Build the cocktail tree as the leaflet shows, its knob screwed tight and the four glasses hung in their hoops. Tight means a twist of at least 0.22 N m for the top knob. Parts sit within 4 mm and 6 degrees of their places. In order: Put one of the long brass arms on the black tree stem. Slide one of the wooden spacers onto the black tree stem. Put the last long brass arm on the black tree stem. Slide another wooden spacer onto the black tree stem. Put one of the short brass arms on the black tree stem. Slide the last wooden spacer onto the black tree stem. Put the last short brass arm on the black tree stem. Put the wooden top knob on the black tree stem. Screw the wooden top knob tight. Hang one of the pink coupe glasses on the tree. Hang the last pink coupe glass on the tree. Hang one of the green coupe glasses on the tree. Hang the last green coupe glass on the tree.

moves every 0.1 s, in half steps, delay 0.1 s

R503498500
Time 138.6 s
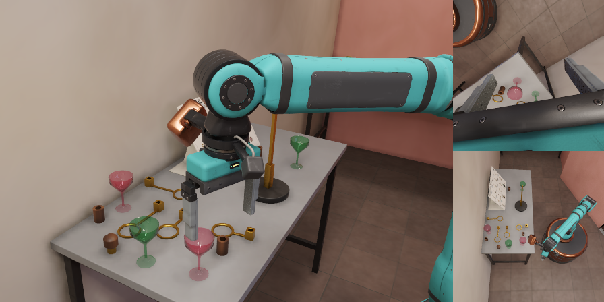C525 R503595385500600500423500436110

E510501
E535504
E564508
E582510
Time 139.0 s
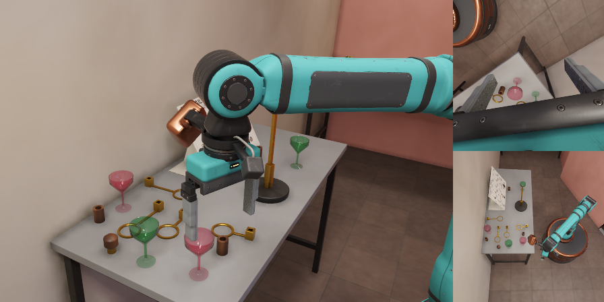C525 R503595385500600500423500436110

E577510
E552507
hold
hold
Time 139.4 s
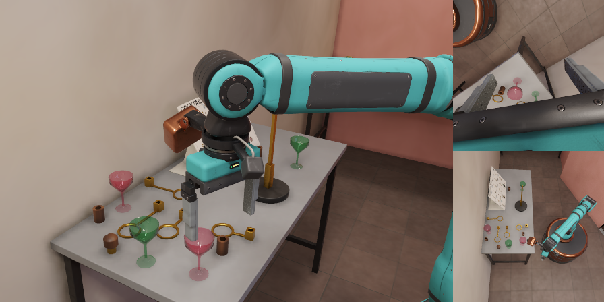C525 R503596385500600500423500436110

hold
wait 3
E501502
E506517
E515545
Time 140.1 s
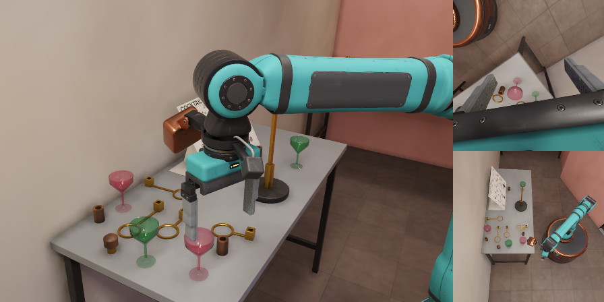C525 R503596385500600500423500436110

E525580
E535610
E541630
E543635
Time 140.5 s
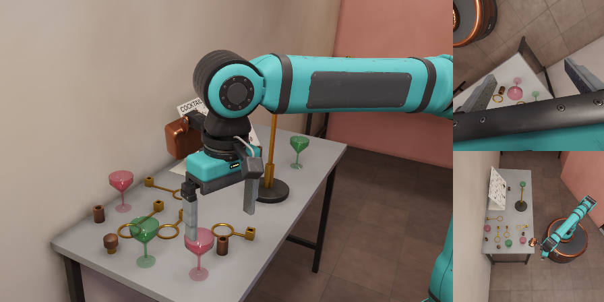C525 R503596385500600500423500436110

E539625
E532601
E521567
hold
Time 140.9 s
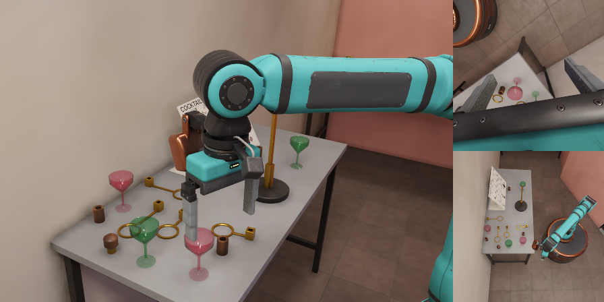C525 R503596385500600500423500436110

hold
hold
hold
hold
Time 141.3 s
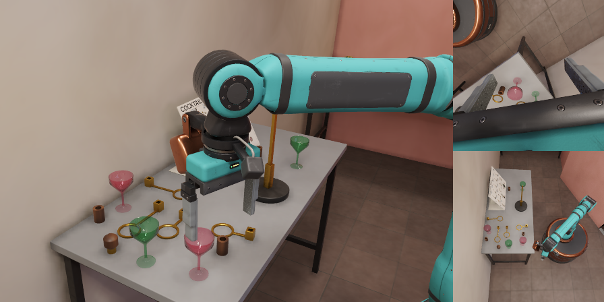C525 R503596385500600500423500436110

hold
R494506529509496508460
R483518558517492514460
R473530592522490521460
R468536612523488522480
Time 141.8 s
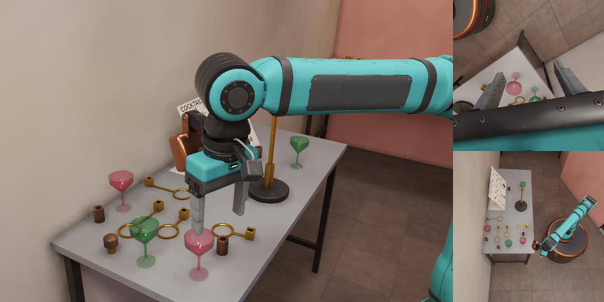C525 R501597390496600505424500435069

R464542623521488521500
R462544628521488519500
R461544628519490518500
R463544629519490518500
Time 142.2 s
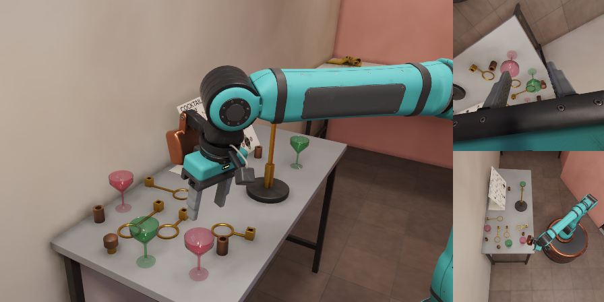C525 R494605410484598516429500430058

R464544629517492517500
R464544630515492516500
R464544628514492515500
R464546629514492515500
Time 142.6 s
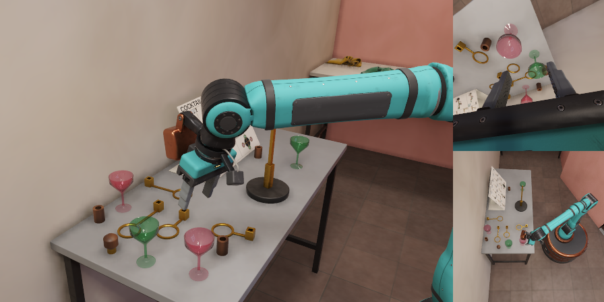C525 R488612431475594523432500426058

R465544628513492515500
R465546627512492514500
R465544628512492514500
R465546626510492512500
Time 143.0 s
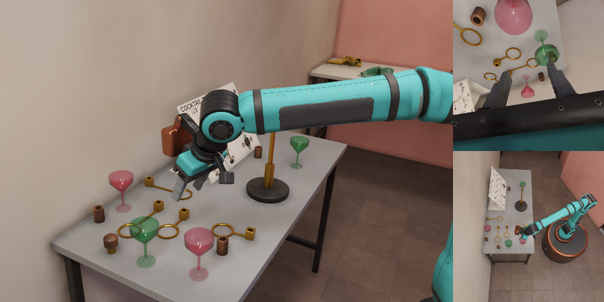C525 R482620451467591527436500423058

R465546627510492512500
R466546627510492512500
R466546628510492513500
R466546627508494511500
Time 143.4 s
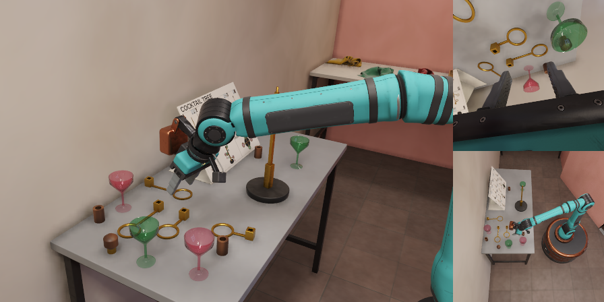C525 R475628472460587530440500420058

R464546626508494511500
R466546626508494511500
R465546626507492510500
R465546627507492510500
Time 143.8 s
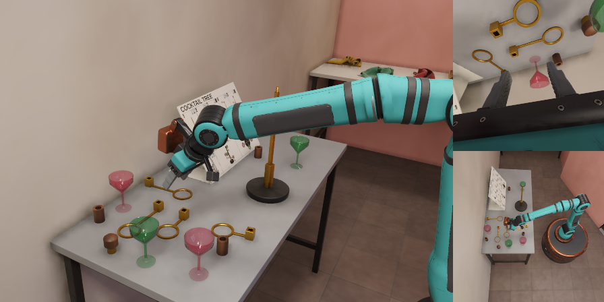C525 R469637492454583532443500418058

R465546626507494510500
R466546626507494510500
R465546626507494510500
R465546627506492510500
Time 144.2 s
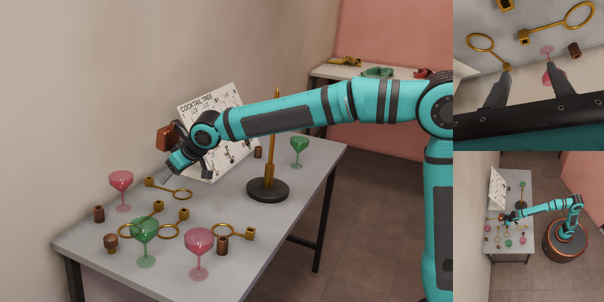C525 R463644512449580532446500416058

R465546626506492510500
R464546625506492510500
R465546621506492510500
R463546616506490510500
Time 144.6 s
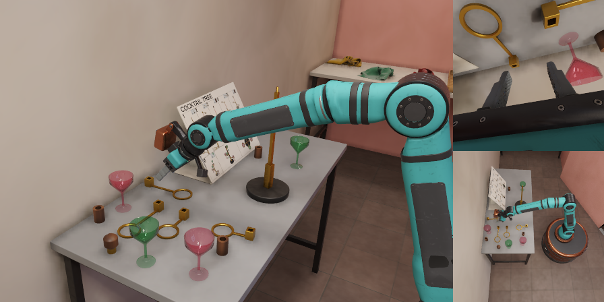C525 R457653533444576532451500413058

R466542599506490510500
R467538582506490511500
R469534557505490509500
R471530537
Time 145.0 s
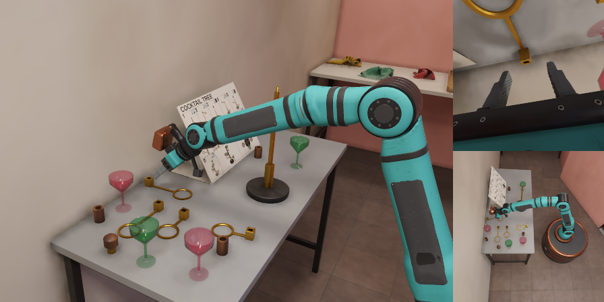C525 R451660549438572530456500410058

R481518520504496503500
hold
hold
hold
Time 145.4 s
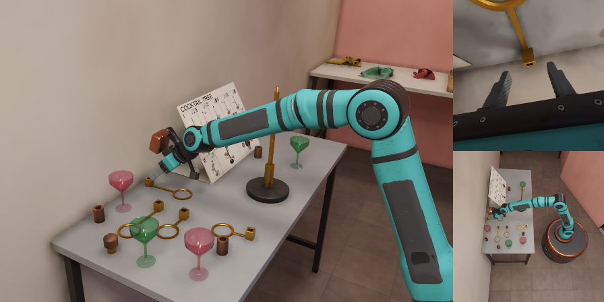C525 R447664552436571530458500409058

hold
hold
hold
R504494498
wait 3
R503496501
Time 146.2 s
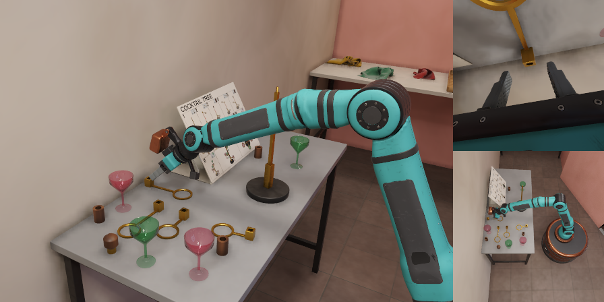C525 R448663552436571530458500409058

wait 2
R489512505499498503500
R475528512499496503500
R462542518
R458546519
R465536515
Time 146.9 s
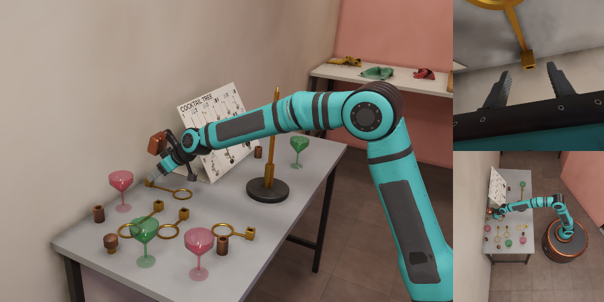C525 R444667554435571529459500409058

R474528511
R485514506
hold
hold
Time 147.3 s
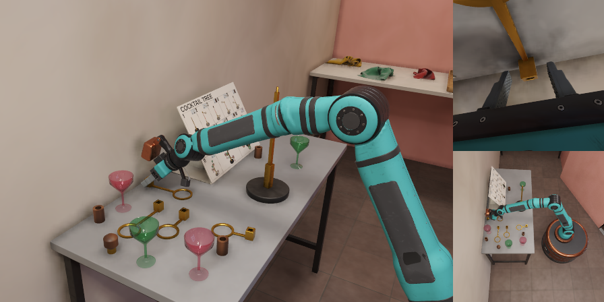C525 R439673556435570528460499409058

hold
hold
R502496499500500500495
hold
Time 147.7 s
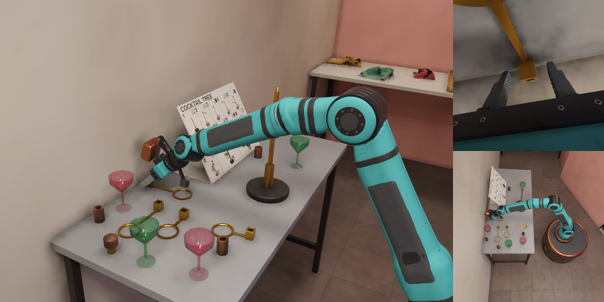C525 R439673556435570528460500409055

R502496499500500500495
hold
R503496501500500500495
hold
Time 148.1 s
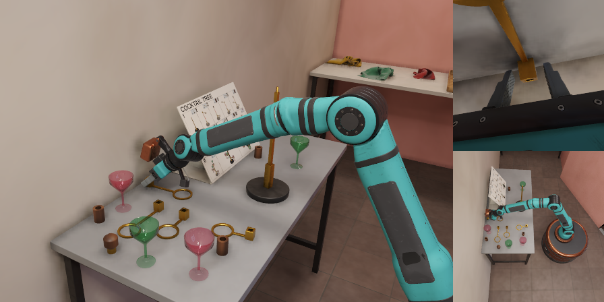C525 R439673556435570528460500409043

R503496501500500500495
hold
R502496499500500500495
hold
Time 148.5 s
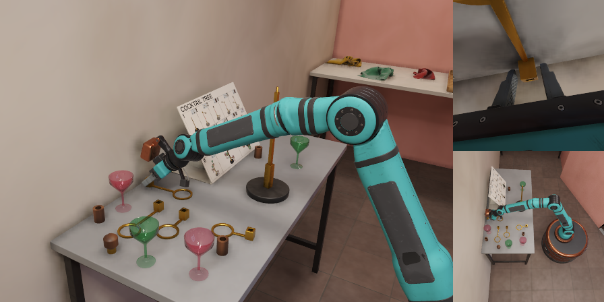C525 R439673556435571528460500409033

R502498499500500500495
hold
R502498499500500500495
hold
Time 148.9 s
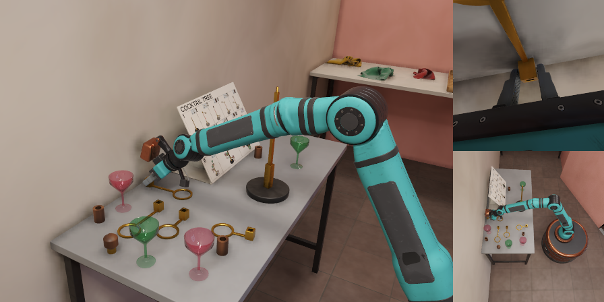C525 R439673556435571528460500409024

R502496499500500500495
hold
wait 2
R507476497500496500500
R513458490500492500500
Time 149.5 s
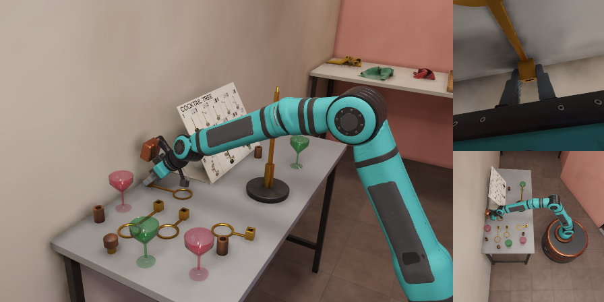C525 R438673556435571528460500408024

R535450474501484502500
R555456455501476502500
R572470442499468503500
R578482438498462501500
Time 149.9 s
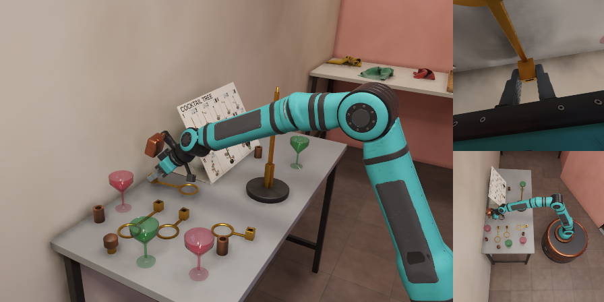C525 R444667551432570523469500405024

R575494446498460501500
R570502458500460500500
R552514474500464500500
R534522483500470500500
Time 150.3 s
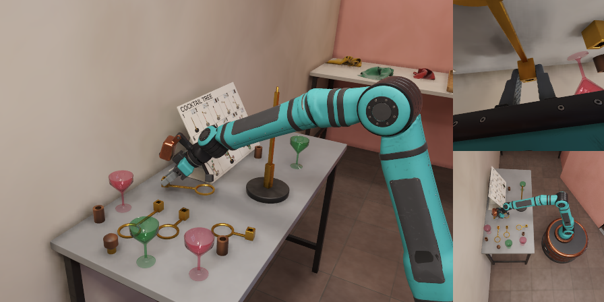C525 R456667543429570507490500401024

R517520491
R508510496498490500500
hold
hold
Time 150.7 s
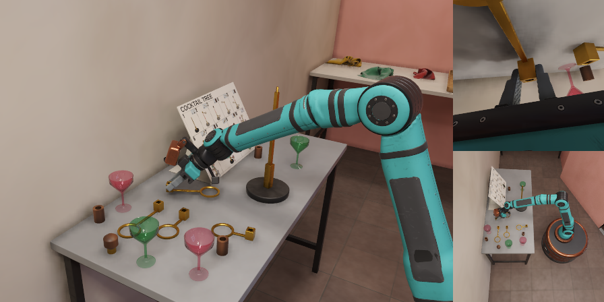C525 R459670542428570499500500400024

hold
R502508500502500502500
R502518500504500504500
R502520500
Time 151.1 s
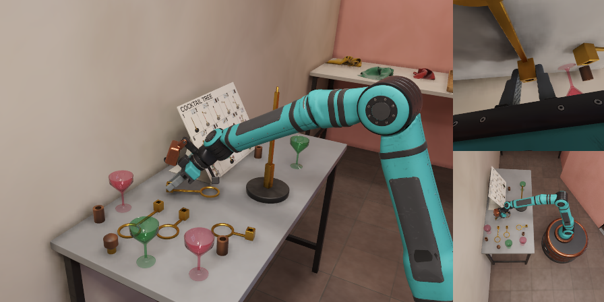C525 R459670542428569499501500400024

R502516500
hold
hold
hold
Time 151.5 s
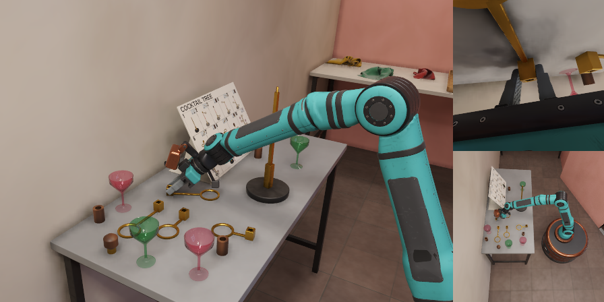C525 R459673542428569500501501400024

hold
R502498498502500502520
hold
hold
hold
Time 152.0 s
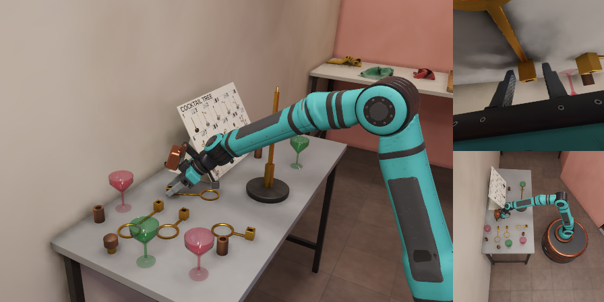C525 R459674542427569500501501400044

hold
hold
R524478500498506498514
R544460502498512494500
R554448502498524488500
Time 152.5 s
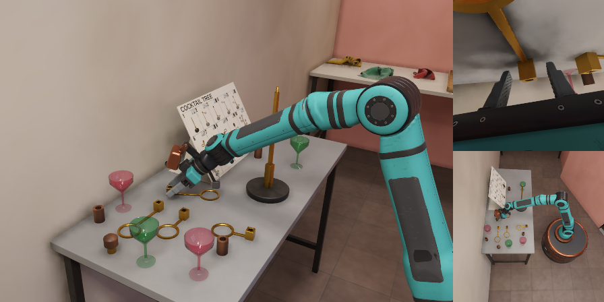C525 R460673542428569501499501400058

R548452503498534486500
R532464504497540486500
R522474504499542486500
R515478504498542488500
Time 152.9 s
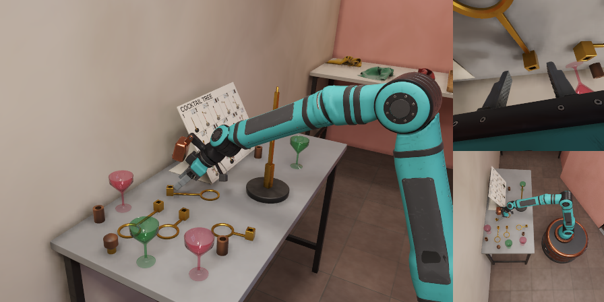C525 R467666542434574513481500402058

R511482502498542490500
R505484503498542492500
R503486501498540494500
R503488501498542494500
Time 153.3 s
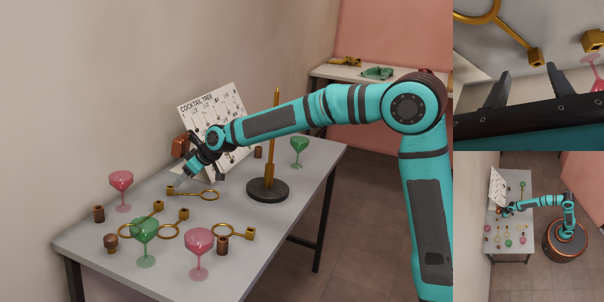C525 R469663543443578526459500409058

R502488499496542495500
R502490499494544494500
R501492497494546494500
R498492497495548494500
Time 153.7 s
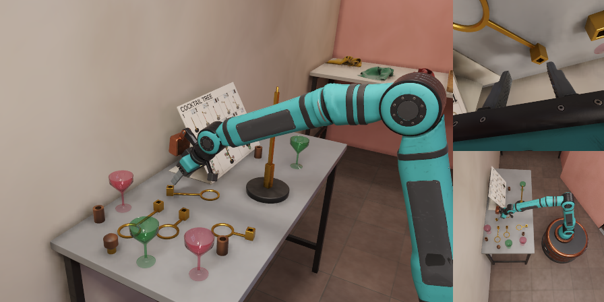C525 R469662542453581536439500421058

R496492495496548495500
R493492493496548496500
R488492489496548496500
R483490483494548495500
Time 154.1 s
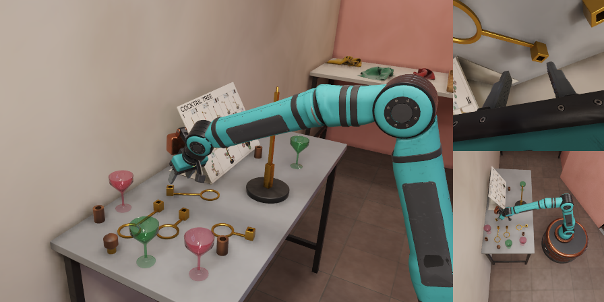C525 R467661542467583545420500440058

R477488477493548495500
R473488475490548497500
R471488474492548498500
R478492480493548497500
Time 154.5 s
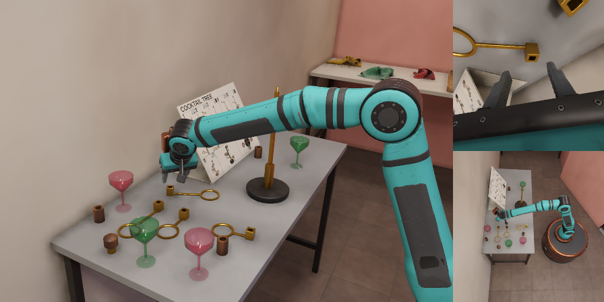C525 R463660538481586548407500464058

R484498486492548497500
R493506496492544498500
R498512502494540499500
R499510504496528499500
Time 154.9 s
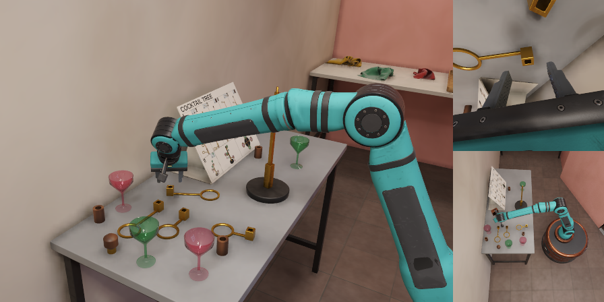C525 R461660536495588547401500490058

hold
hold
hold
hold
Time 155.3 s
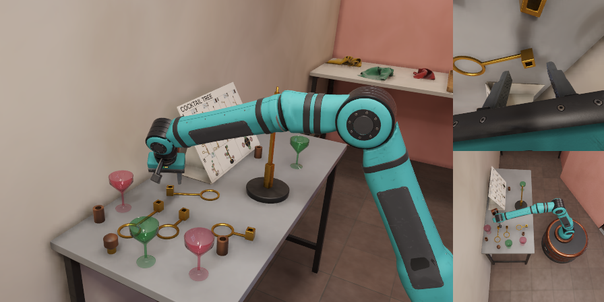C525 R460662537500589547400500499058

hold
R502516508
R502534518
R502552526
R502556530
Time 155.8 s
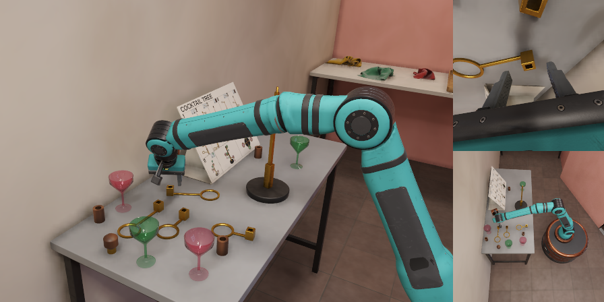C525 R460665538500589547400500499058

R504548526502500500500
R504534520
R504518512
hold
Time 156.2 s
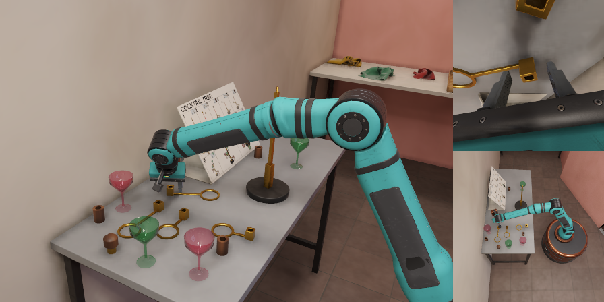C525 R460673542500588547400500499058

hold
hold
hold
R502498500500500500495
hold
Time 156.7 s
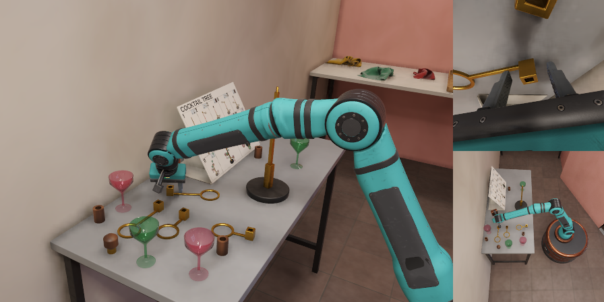C525 R460674543500588547400500499058

hold
R502496500500500500495
hold
R502496500500500500495
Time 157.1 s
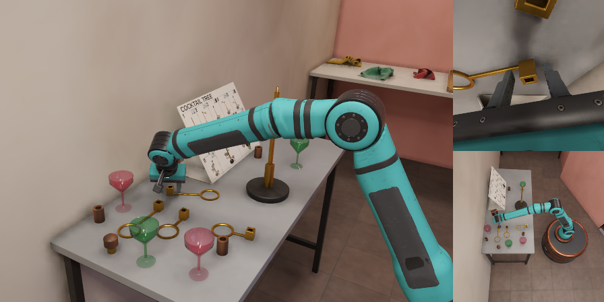C525 R460674543500588547400500499048

hold
R502498498500500500495
hold
R502496500500500502495
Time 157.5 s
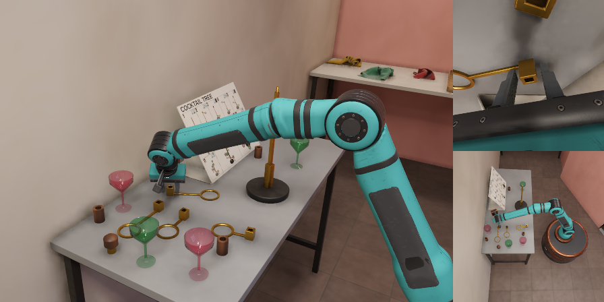C525 R460674543500588547400500499038

R502496500
R502496500500500500495
hold
R502496500500500500495
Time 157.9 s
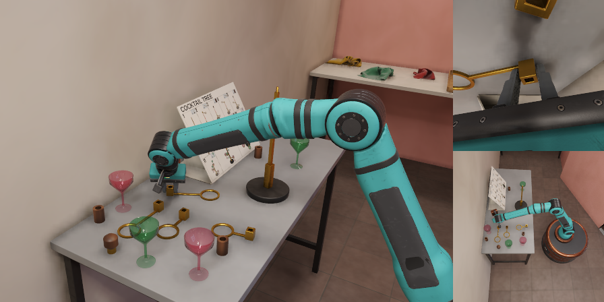C525 R460674543500588547400500499028

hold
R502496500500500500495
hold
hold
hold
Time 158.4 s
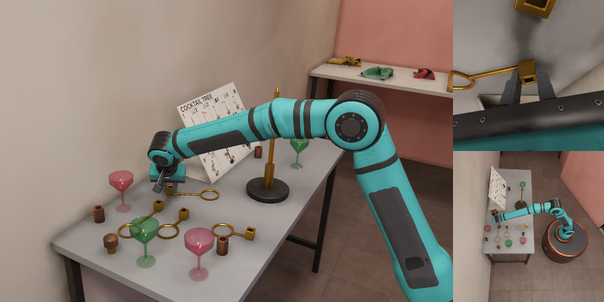C525 R460674543500588547400500499024

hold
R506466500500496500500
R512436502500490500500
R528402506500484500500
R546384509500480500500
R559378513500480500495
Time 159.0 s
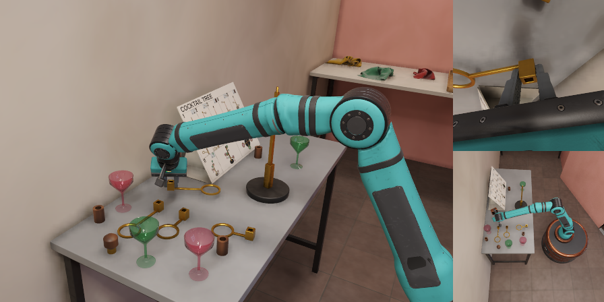C525 R462666543498588547400500495026

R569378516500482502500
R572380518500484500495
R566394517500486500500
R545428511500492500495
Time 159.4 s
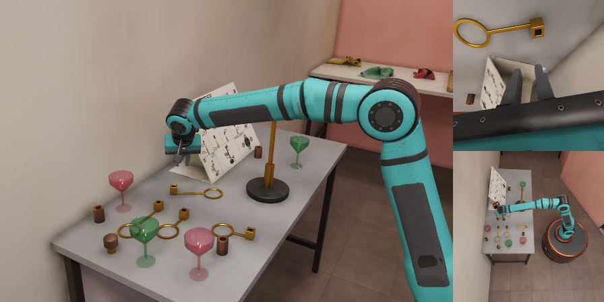C525 R472647546492588546401500484017

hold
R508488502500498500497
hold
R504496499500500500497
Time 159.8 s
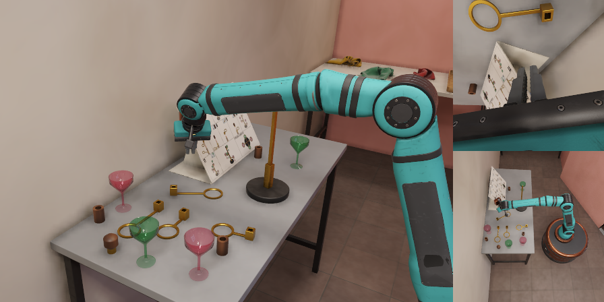C525 R477639547491588546402500480007

hold
R499502496500502500540
R483520484500504500540
R465544469500508500540
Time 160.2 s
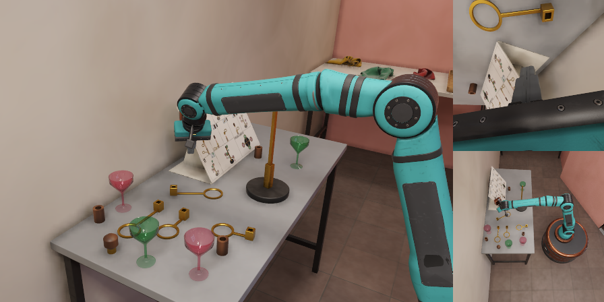C525 R477639547491588546402500481000

R450568452500514500538
R445582445500518500500
R447582449500516500500
R459572462500514500500
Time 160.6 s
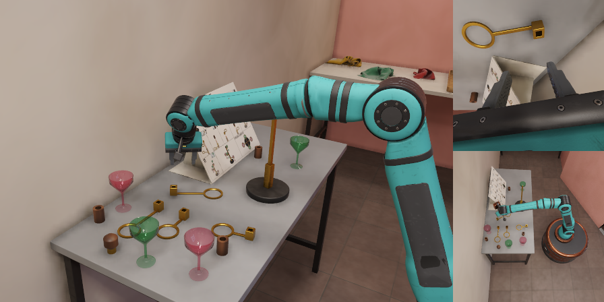C525 R470648541494588547401500487058

R474560483500510502500
R486548501
R496532506
hold
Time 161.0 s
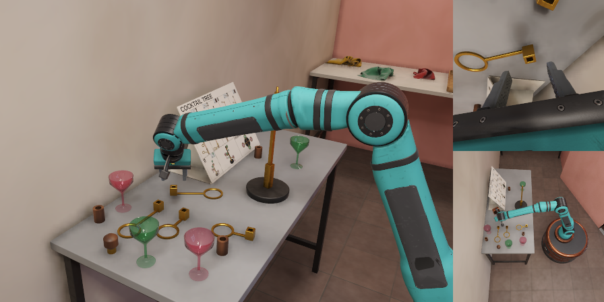C525 R464659537497588547400500494058

R502502502500500500500
hold
hold
R501516510
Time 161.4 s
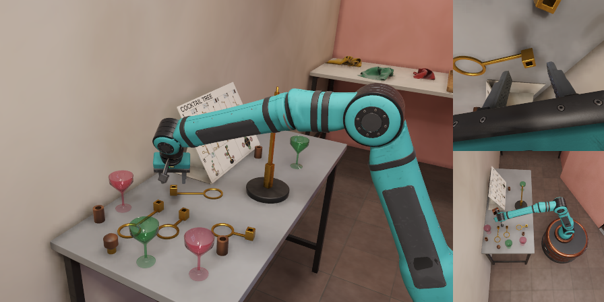C525 R464662537497588547400500494058

R501534520
R498552528
R498556530
R500548526
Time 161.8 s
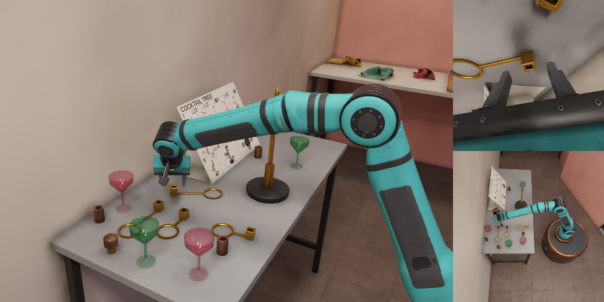C525 R463666540497588547400500494058

R503534520500502500500
R501518512
hold
R502500500500500500500
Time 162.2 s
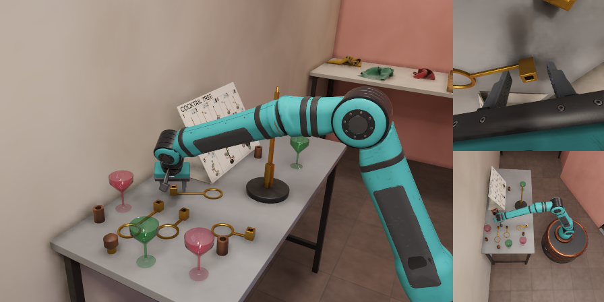C525 R463673543498588547400500495058

hold
hold
hold
R502496500500500500495
